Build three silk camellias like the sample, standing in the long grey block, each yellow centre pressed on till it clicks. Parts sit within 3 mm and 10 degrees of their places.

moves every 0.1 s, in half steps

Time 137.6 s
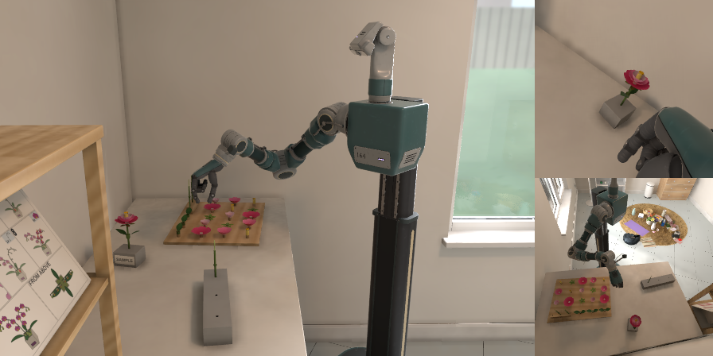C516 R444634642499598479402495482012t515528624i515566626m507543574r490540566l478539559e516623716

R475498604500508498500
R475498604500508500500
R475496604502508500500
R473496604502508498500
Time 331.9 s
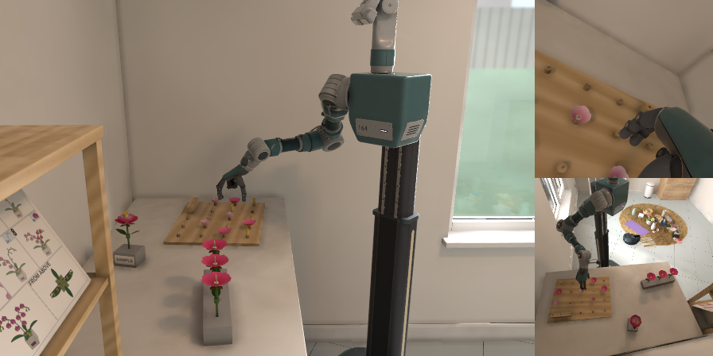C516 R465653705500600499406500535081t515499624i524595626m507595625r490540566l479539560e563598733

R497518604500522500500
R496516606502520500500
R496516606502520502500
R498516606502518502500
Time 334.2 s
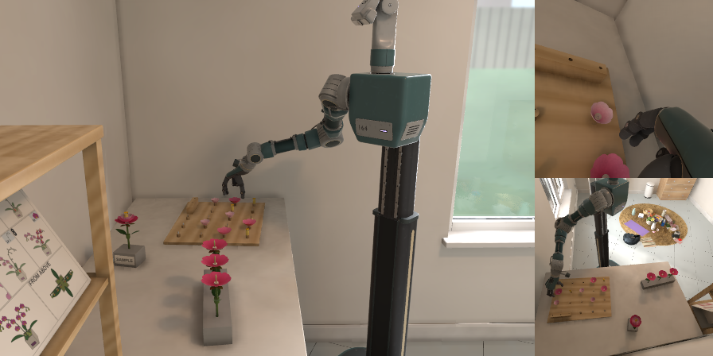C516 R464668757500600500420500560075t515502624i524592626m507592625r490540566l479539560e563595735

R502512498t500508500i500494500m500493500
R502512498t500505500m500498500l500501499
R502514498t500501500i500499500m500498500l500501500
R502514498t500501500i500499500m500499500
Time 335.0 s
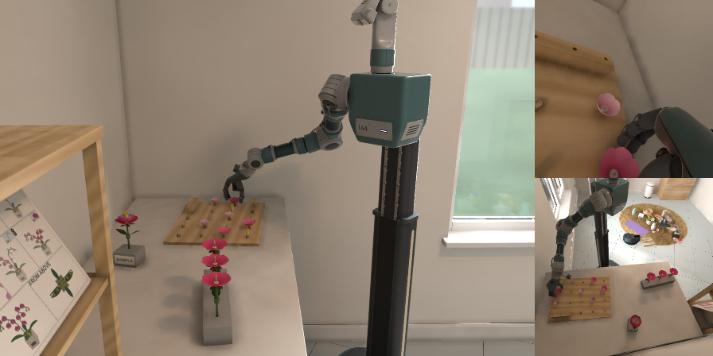C516 R464673758500600500420500560057t515511624i524583626m507583625r490540566l479540559e562598734

Ri500499500
hold
Rt500503500i500497500m500497500
Rt500505500i500495500m500495500
Ri500495500m500495500
Rt500504500i500495500m500495500
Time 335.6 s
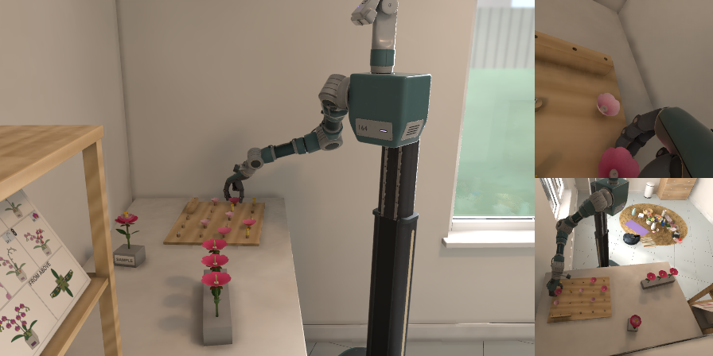C516 R464673758500600500420500560050t515514624i524579626m507579625r490540566l479540559e562598734

Rt500502500i500499500m500499500r500500499
Rt500507499i499498499m500498499r500500497l500500498
Rt501509499i499498499m500497499
Rt501510499i500496499m500495499r500500497l500500497
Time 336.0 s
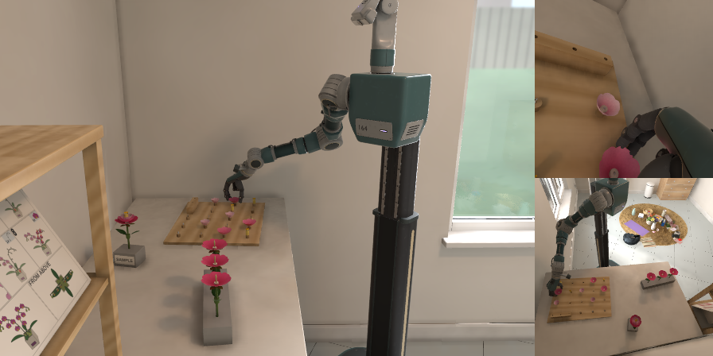C516 R464673758500600500420500560048t515516624i523578625m507579625r490540564l479540558e562598734

Ri500495500r500500497
Rt500508499r500500497l501501498
Rr500500497l501501498
Rr500500497l500501498
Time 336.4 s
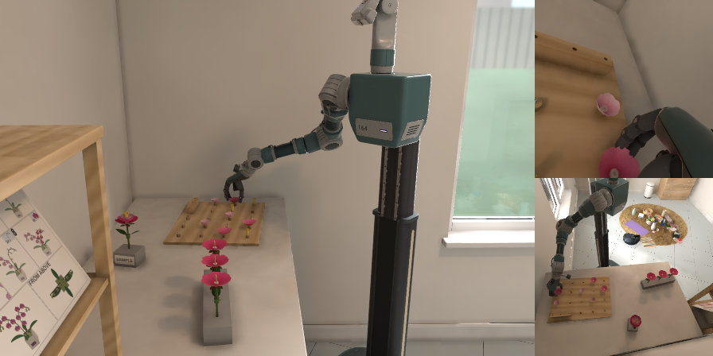C516 R464673758500600500420500560047t515516624i524578625m507578625r490540560l479541555e562598734

R500488496
R500476496r500501497l500500498
R501460490
R500452480500498500500l500501498
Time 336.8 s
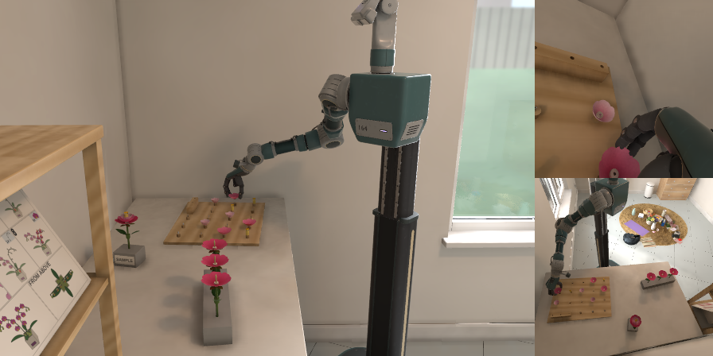C516 R464667757500600500420500560047t515516624i524578625m507578625r490541557l479541553e564596735

R501460446500494500500
R500472410500490500500r499501499
R500476392500486500500
R498480387500484500500
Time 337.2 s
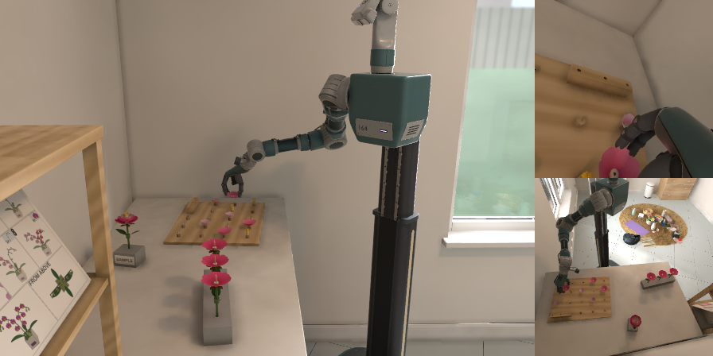C516 R464660738499600500415499553047t515516624i524578625m507578625r490542556l478542552e567597734

R498480389500482500500r500502499l500500499
R500480390500480500500e486508495
R500482390500480500500e480506496
R500480390500478500500
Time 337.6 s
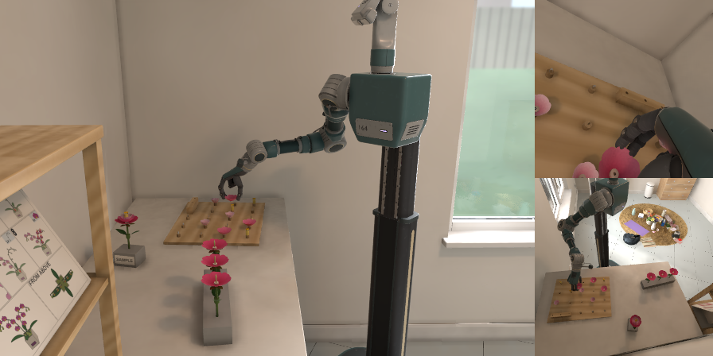C516 R463656714499600500408499540047t515516624i524578625m507578625r490543556l478542551e565599732

R500480390500476498500
R500480390500476498500
R498480389498476500500
R500480390498476500500
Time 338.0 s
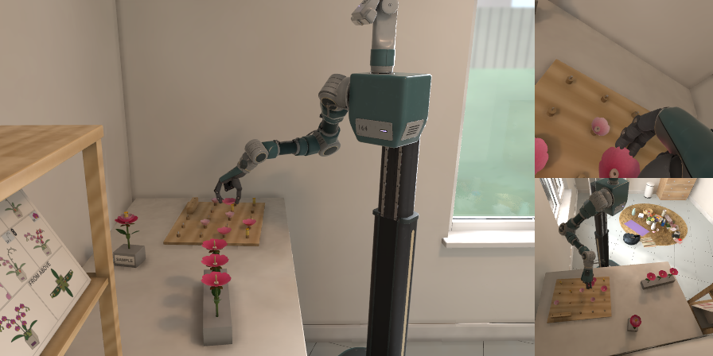C516 R463652690499600500403499523047t515516624i524578625m507578625r490543556l478542551e558602730

R500480390500474500500e447508491
R500480390500474500500e441506489
R500482392500474500500
R500480392500472500500
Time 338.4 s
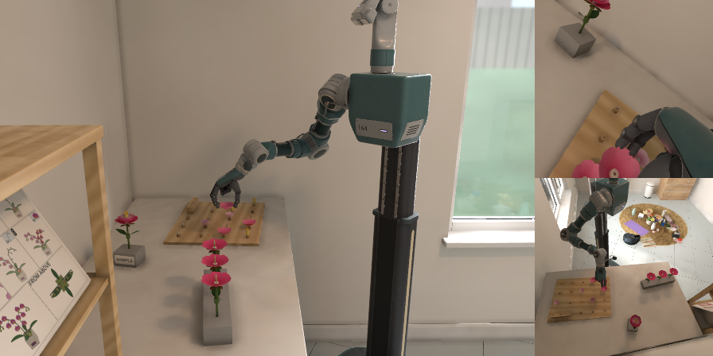C516 R462648666499600500400499503047t515516624i524578625m507578625r490543556l478542551e546605726

R500480392500472500500
R500480392500474500500
R500480392498476498500
R500480392498474498500
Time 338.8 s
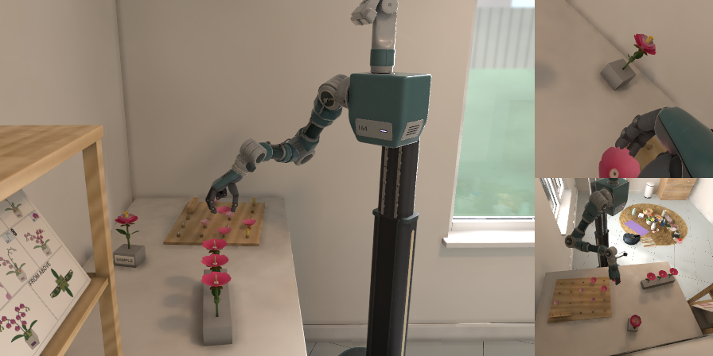C516 R461644642500600500401500484047t515516624i524578625m507578625r490543556l478542551e532608717

R500480392500474500500
R502480394500476500500
R502480394498478500500
R500480392498478500500
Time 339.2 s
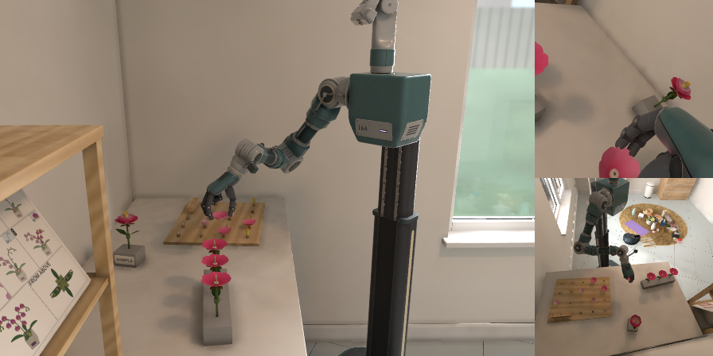C516 R461640618500600500406500466047t515516624i524578625m507578625r490543556l478542551e519612702

R500478392500480502500
R502478392500480502500
R502480394498482500500
R502480394498484500500
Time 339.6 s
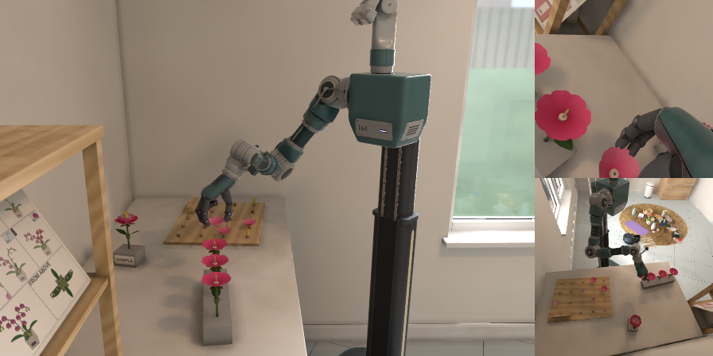C516 R461635594500600500412500453047t515516624i524578625m507578625r490543556l478542551e510614682

R501480398498486500500
R501480404498488500500
R501484426
R501488450500498502500
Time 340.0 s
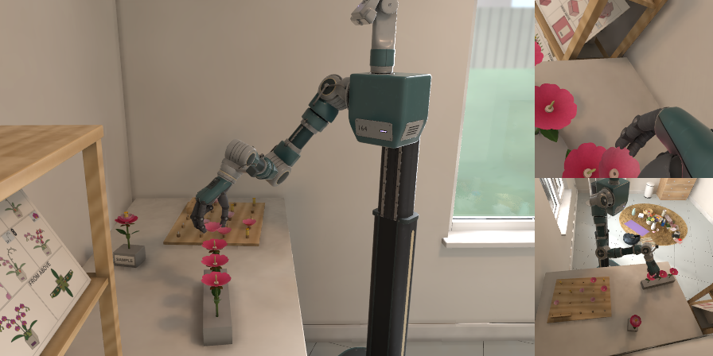C516 R460632575500600500415500447047t515516624i524578625m507578625r490543556l478542551e506613664

R502494476
hold
hold
hold
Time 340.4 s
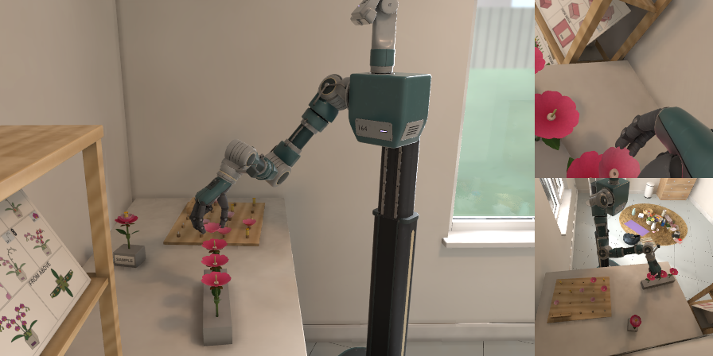C516 R460632574500600500415500447047t515516624i524578625m507578625r490543556l478542551e506613661

hold
R504498500
R508498501
hold
hold
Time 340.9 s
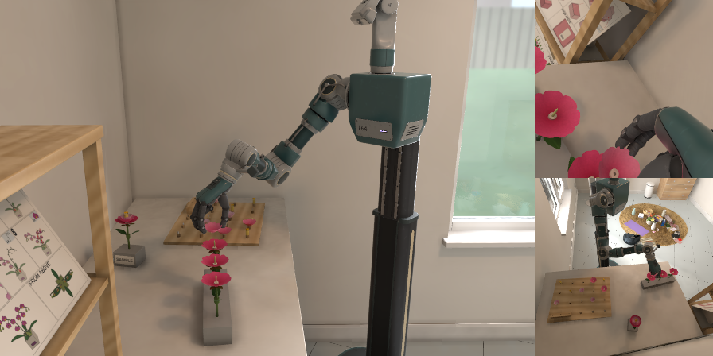C516 R461632574500600500415500447047t515516624i524578625m507578625r490543556l478542551e506613661

hold
R502500500
R504504500
R504508498
R506510499
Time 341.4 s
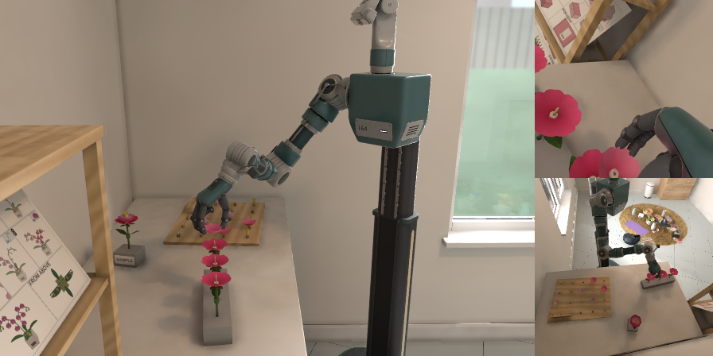C516 R461633574500600500415500447047t515516624i524578625m507578625r490543556l478542551e506613661

R506510499
R504510498
R504510498
R504510498
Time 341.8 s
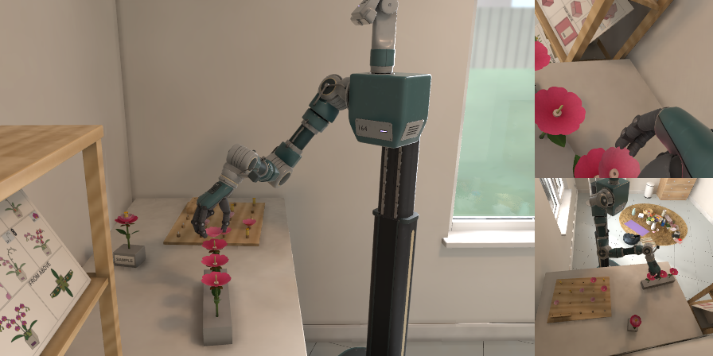C516 R461635573499600500416500447047t515516624i524578625m507578625r490543556l478542551e507614662

R504510498
R504508498
R504506500
R504504500
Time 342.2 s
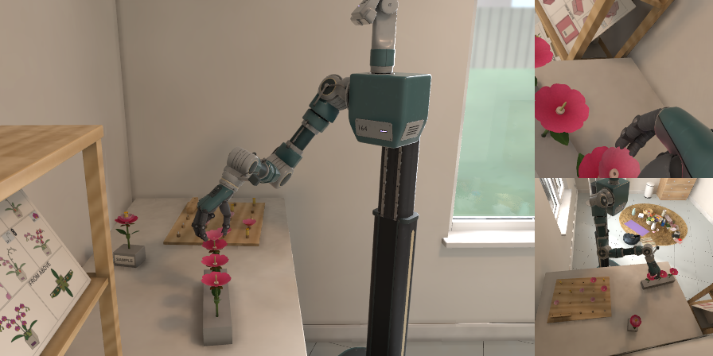C516 R462637573500600500415500447047t515516624i524578625m507578625r490543556l478542551e508615662

R502506500
R502506500
R504506500
R504508500
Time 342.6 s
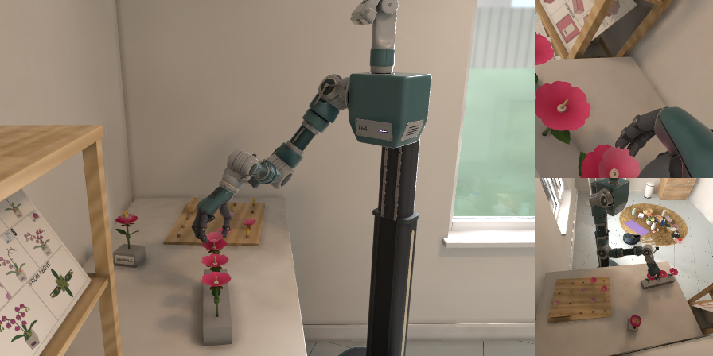C516 R462639573499600500415500447047t515516624i524578625m507578625r490543556l478542551e508615662

R502510500
R502510500
R502510500
hold
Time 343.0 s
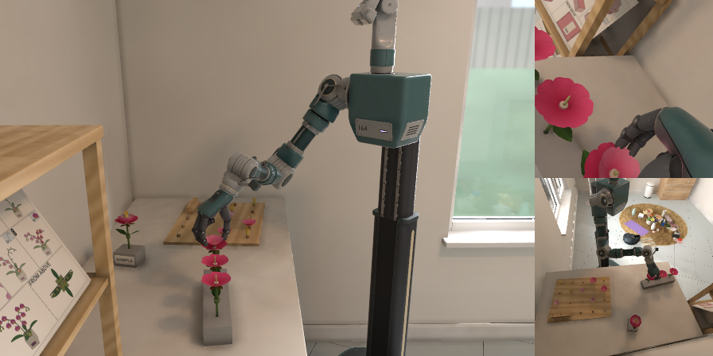C516 R462641573500600500416500447047t515516624i524578625m507578625r490543556l478542551e509616662

hold
hold
Rt500504500i500498500m500498500
Rt500501500i500499500m500499500
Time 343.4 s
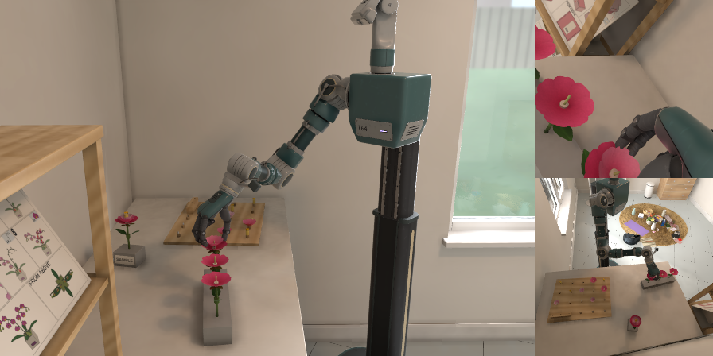C516 R462641573499600500415500447048t515515624i524578625m507579625r490543556l478542551e509616663

Rt500499500i500501500m500501500
Rt500499500i500502500m500502500
Rt500498500i500503500m500503500
Rt500497500i500503500m500503500
Ri500503500
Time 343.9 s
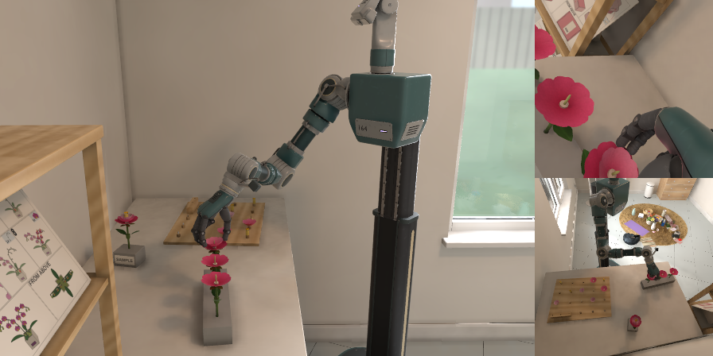C516 R462641573499600500415500447054t515512624i524581625m507582625r490543556l478542551e509616663

Rr500499502l500499501
Rr500498506l501498505
Rr500496506l501498504
R504490500r500498506l501499506
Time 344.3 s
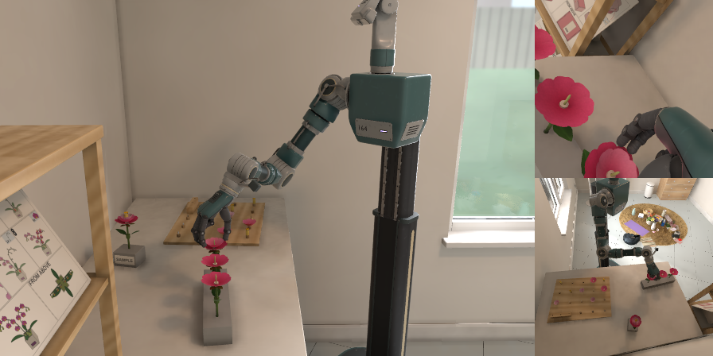C516 R462641573500600500415500447056t515511624i524583625m507583625r490540561l478540555e509616663

R504472502r500501503
R502466522500496500500r500501503l500500504e484488523
R503476558500490500500r500500502l500500502
R502490589500484500500
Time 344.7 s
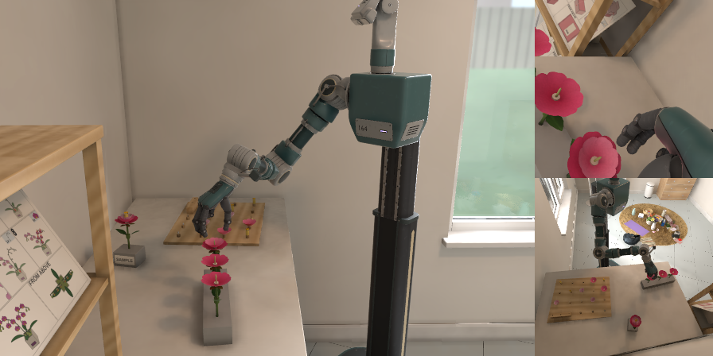C516 R462636581499600500418499442056t515511624i524583625m507583625r490541565l478539559e507614669

R503502601500480500500r500499501
R503514601500476500500
R503522599500472498500
R501526599500470498500
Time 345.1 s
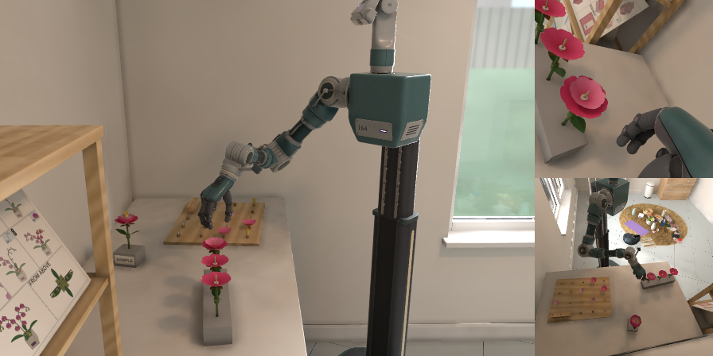C516 R461640604500600500431500428056t515511624i524583625m507583625r490540566l478539559e508609694

R501528597500470500500
R501530597500470500500
R501532595500468498500
R501534595500468498500
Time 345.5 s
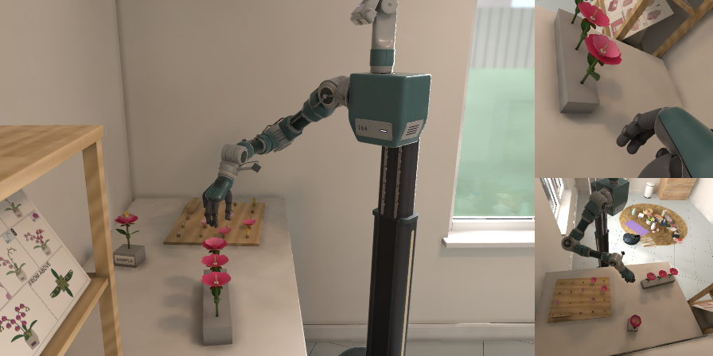C516 R461647625500600500450500414056t515511624i524583625m507583625r490540566l478539559e511595717

R501534595500468500500
R501534597500468500500e511430557
R501532597500470500500e518450544
R501532595500472500500e527474533
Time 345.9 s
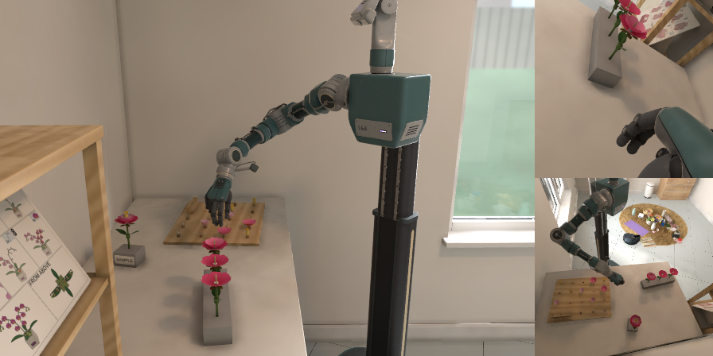C516 R460654647500600500471499404056t515511624i524583625m507583625r490540566l478539559e514580729

R500534594500474500500
R500536592500476500500
R500538586500480500500
R502538566500484500500
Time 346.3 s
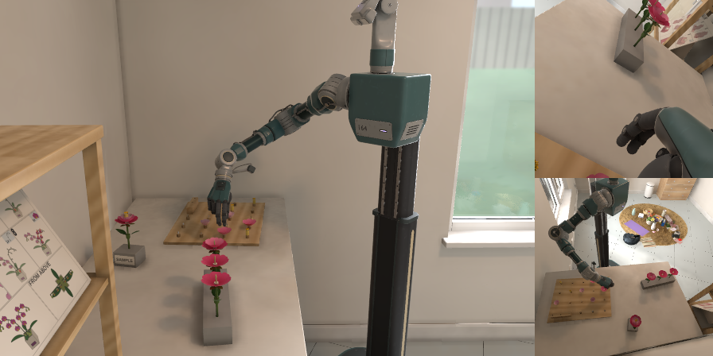C516 R460662667500600499486499401056t515511624i524583625m507583625r490540566l478539559e522582733

R503538536
R501528512502496500500
R500512500
R502502498
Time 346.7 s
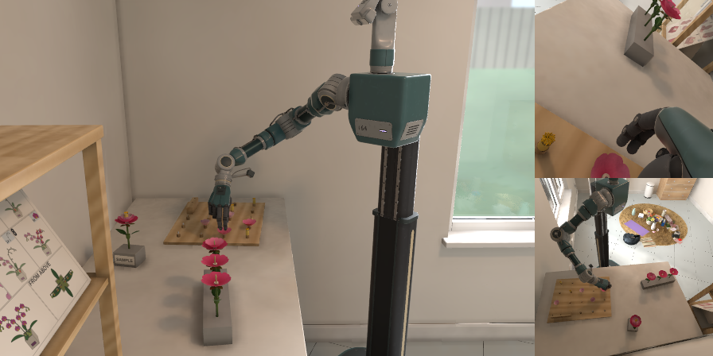C516 R460667670500600499489499401056t515511624i524583625m507583625r490540566l478539559e523586732

hold
hold
R500512500
R498524502502502500500
R498526502
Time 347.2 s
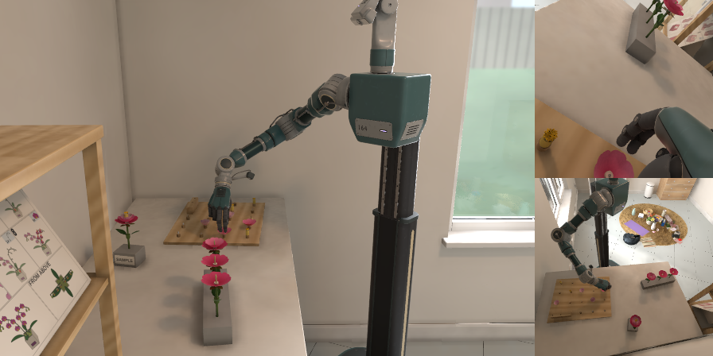C516 R460670670500600500489500401056t515511624i524583625m507583625r490540566l478539559e523587731

R500520498
R502512498
hold
hold
hold
